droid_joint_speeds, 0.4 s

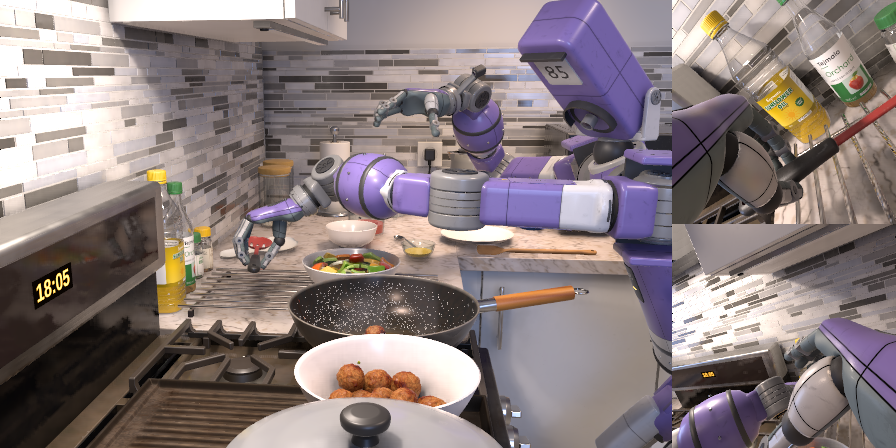R joints 98 56 -26 126 -102 63 -100, 474 -94 358, 20 84 -50, 95 -3 32, 96, tips 15 -12 123, 21 106 124, 4 106 125, -13 107 122. L joints 121 7 -91 51 42 -67 63, 763 50 102, 26 16 -95, -95 -15 -29, 18, tips 16 -30 124, 22 -62 126, 5 -63 125, -13 -61 122. Torso joints 398. Camera 444 1303 454, 12 -97 -21, -99 -13 -1

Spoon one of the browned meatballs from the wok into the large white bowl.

[-0.06, 0.02, 0.00, 0.02, -0.01, -0.04, -0.01, 0.00, 0.000, 0.000, 0.000, 0.000, 0.000, 0.000, 0.000, 0.000, 0.000, 0.000, 0.000, 0.000, 0.23, 0.43, 0.05, 0.64, 0.15, -0.44, -0.12, 0.97, -0.002, 0.000, 0.000, 0.000, 0.000, 0.000, 0.000, 0.000, 0.000, 0.000, 0.000, 0.000, 0.013]
